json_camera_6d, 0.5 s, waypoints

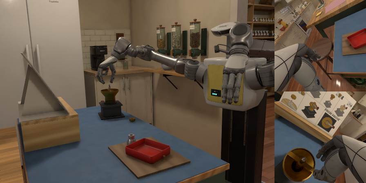R -177 -61 1387, 3 98 19, -94 9 -33, 32, tips 15 26 134, 26 75 135, 6 75 135, -11 43 71. L 326 14 828, 4 98 18, 49 -18 85, 104, tips 9 10 133, 25 -112 135, 6 -113 135, -11 -113 131. Base. Camera 390, -4 -98 -18
{"right": {"position": [-0.177, -0.061, 1.387], "rotation": [0.338, 0.163, -0.927, -0.940, 0.095, -0.327], "gripper": 0.032, "thumb": [0.015, 0.026, 0.134], "index": [0.026, 0.075, 0.135], "middle": [0.006, 0.075, 0.135], "ring": [-0.011, 0.043, 0.071]}, "left": {"position": [0.326, 0.014, 0.828], "rotation": [-0.870, -0.059, 0.489, 0.491, -0.179, 0.853], "gripper": 0.104, "thumb": [0.009, 0.010, 0.133], "index": [0.025, -0.112, 0.135], "middle": [0.006, -0.113, 0.135], "ring": [-0.011, -0.113, 0.131]}, "base": [0.000, 0.000, 0.000]}

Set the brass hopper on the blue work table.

{"right": {"position": [-0.161, -0.064, 1.346], "rotation": [0.291, 0.168, -0.942, -0.956, 0.090, -0.279], "gripper": 0.032, "thumb": [0.014, 0.026, 0.134], "index": [0.025, 0.074, 0.135], "middle": [0.006, 0.075, 0.135], "ring": [-0.011, 0.043, 0.071]}, "left": {"position": [0.326, 0.015, 0.828], "rotation": [-0.870, -0.062, 0.488, 0.491, -0.177, 0.853], "gripper": 0.104, "thumb": [0.009, 0.010, 0.133], "index": [0.025, -0.112, 0.135], "middle": [0.007, -0.113, 0.135], "ring": [-0.011, -0.113, 0.131]}, "base": [0.000, 0.000, 0.001]}
